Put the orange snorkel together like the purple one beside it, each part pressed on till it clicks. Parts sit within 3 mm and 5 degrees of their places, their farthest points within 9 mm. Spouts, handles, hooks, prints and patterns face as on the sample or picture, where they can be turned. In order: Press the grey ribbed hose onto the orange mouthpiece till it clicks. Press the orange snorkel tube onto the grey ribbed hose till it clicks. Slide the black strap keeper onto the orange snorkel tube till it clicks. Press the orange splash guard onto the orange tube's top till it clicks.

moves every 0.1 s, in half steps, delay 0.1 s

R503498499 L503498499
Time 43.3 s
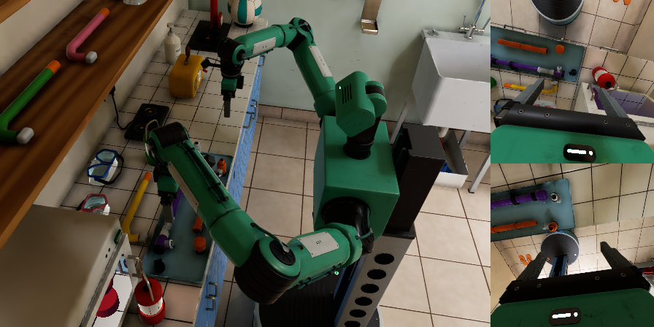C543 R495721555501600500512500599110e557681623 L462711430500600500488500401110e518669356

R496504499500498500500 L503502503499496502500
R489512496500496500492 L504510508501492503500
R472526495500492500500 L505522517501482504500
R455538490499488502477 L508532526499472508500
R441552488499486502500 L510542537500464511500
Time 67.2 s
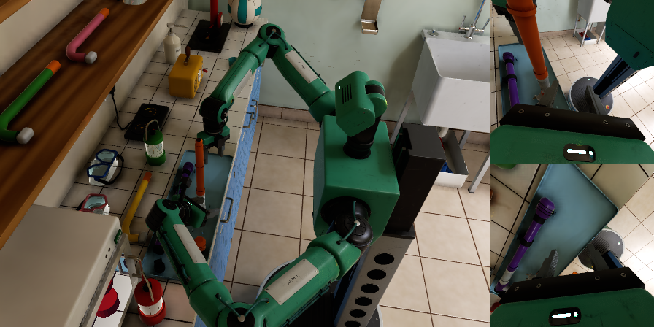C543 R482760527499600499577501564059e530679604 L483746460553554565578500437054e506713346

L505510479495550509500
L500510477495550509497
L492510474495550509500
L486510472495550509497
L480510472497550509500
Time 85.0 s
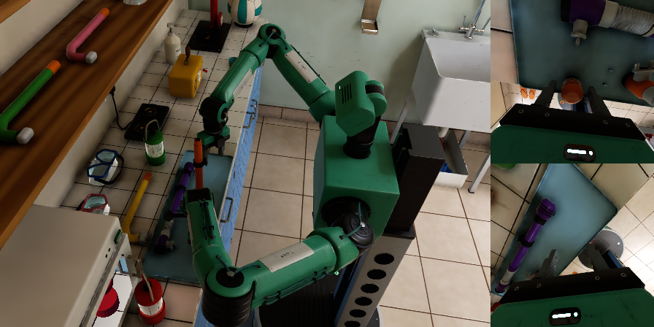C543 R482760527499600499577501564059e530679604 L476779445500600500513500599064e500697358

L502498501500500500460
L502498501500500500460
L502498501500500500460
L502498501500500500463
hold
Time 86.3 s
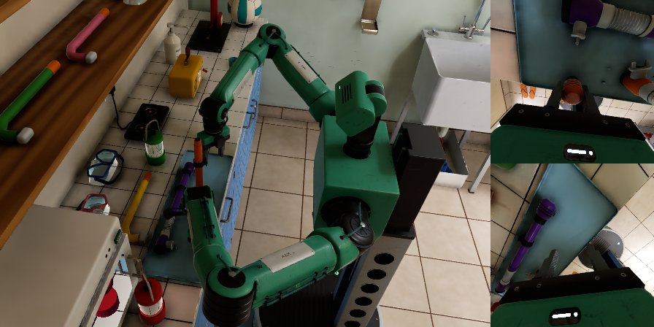C543 R482760527500600499577501564059e530679604 L476775445500600500513500599036e500696358

L499414510e510458508
L500404513e509460510
L498398512e509462512
L497398514e507462515
L499398515e509458518
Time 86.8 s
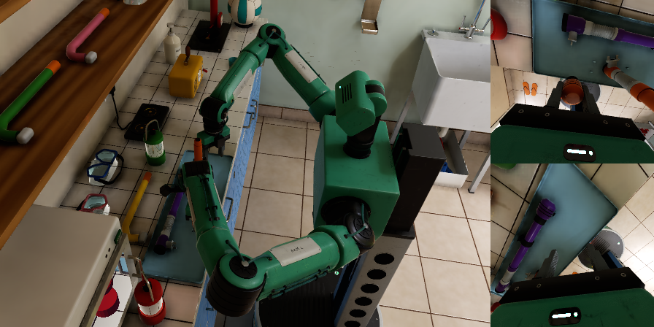C543 R482760527499600499577501564059e530679604 L475751447500600500513500599036e504685359

L498398512e510458520
L498398512e507462522
L499398515e506462525
L497400514e507460528
L498400516e506462532
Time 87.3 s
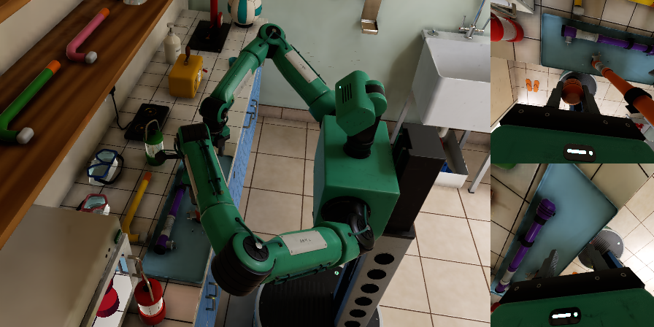C543 R482760527499600499577501564059e530679604 L474723451500600500513500599036e507674364

L500400519e505462535
L501404528e502460543
L502408537e501460551
L503412546e499462559
L506418555502500501500e498464567
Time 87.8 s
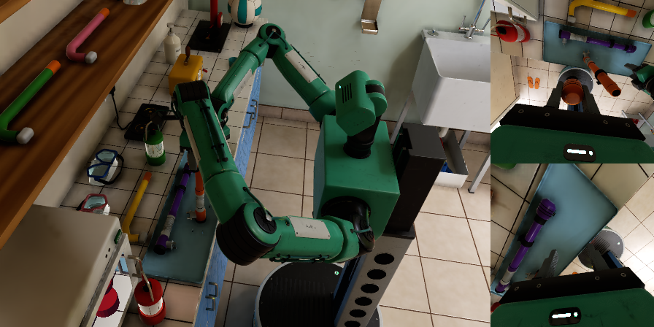C543 R482760527499600499577501564059e530679604 L473696458500600500513500599036e509662375

L506432561e497468569
L506448561e495474568
L505470553e494484555
L504492542502500501500e493494538
L504512525e492504518
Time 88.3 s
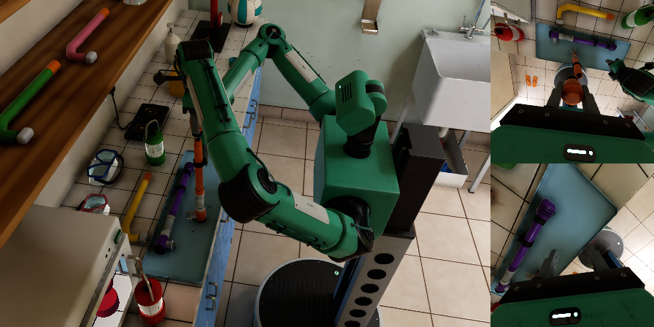C543 R482760528499600499577501564059e530679604 L473679474500600501513499599036e508654392

L504522508e490508503
L503520499e492508497
L503514499
L503508499
hold
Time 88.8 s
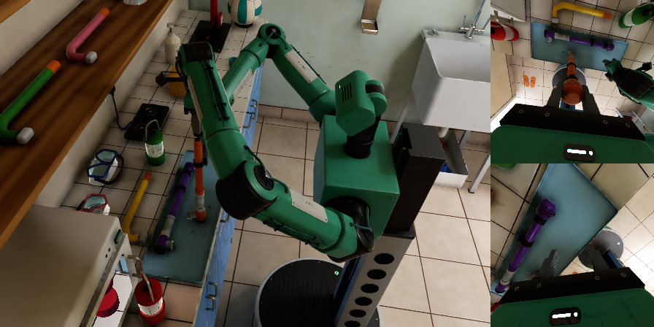C543 R482760527499600499577501564059e530679604 L474684478500600502513498599036e507654393

L503498499
hold
hold
hold
L503498497
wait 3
L503500499
L501502498
L501504496
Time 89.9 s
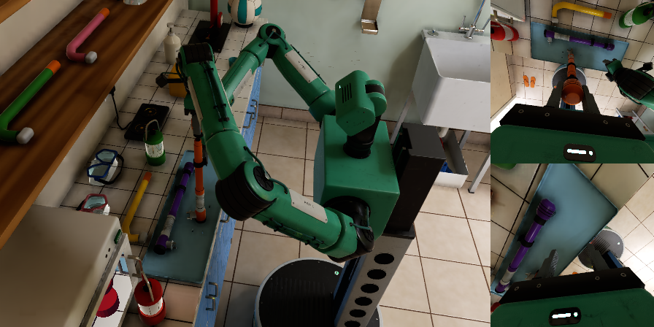C543 R482760528499600499577501564059e530679604 L474684478500600502513498599036e507655393

L501508496
L501508498
L501508498
L501508498
L501510498
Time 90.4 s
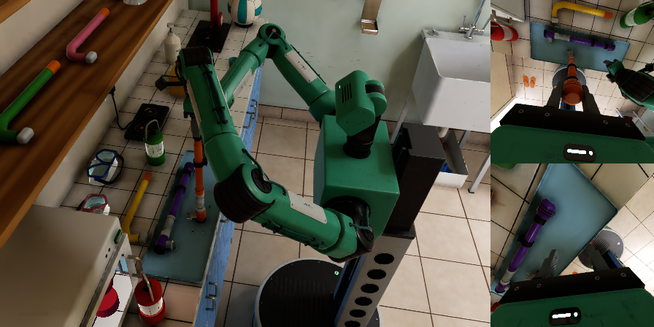C543 R482760528499600499577501564059e530679604 L473686477500600502513498599036e506656392

L503510499
L503508499
L503508499
L503510499
L503510499
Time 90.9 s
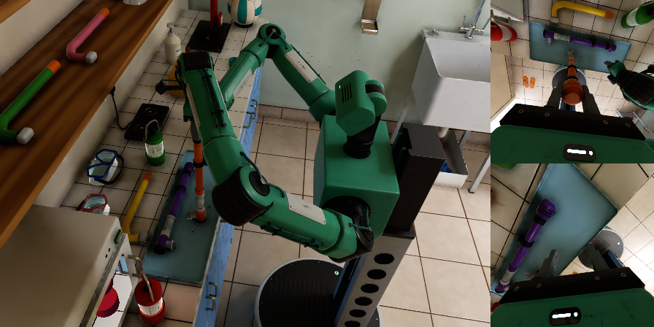C543 R482760528499600499577501564059e530679604 L473690477500600502513498599036e505657391

L503508499e500500500
L503508499
L503508499
L503510499
L503512499
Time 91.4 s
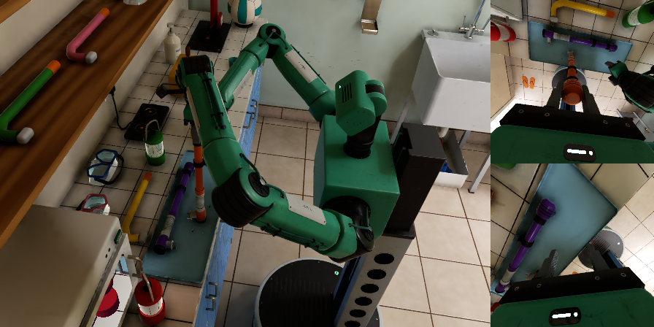C543 R482760528499600499577501564059e530679604 L473692477500600502513498599036e505657391

L501516498
L501520498
L499524497
L498528499
L498532499
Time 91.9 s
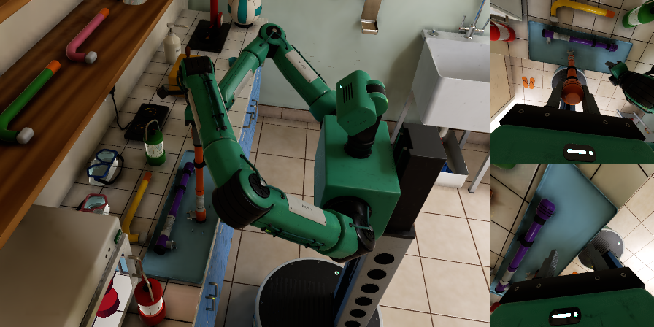C543 R482760528499600499577501564059e530679604 L474693477500600502513498599036e505658391

L498538499
L496542499
L496500499
hold
hold
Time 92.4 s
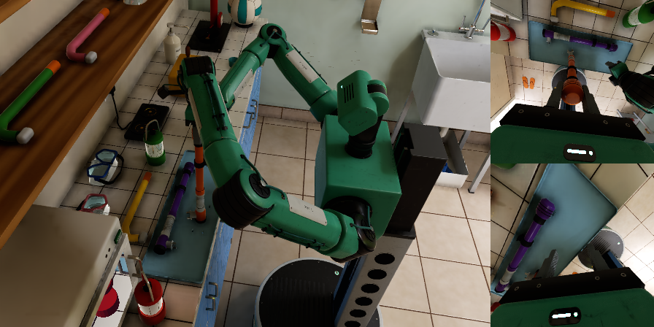C543 R482760528499600499577501564059e530679604 L474693477500600502513499599036e504658391

hold
hold
hold
L501498498
hold
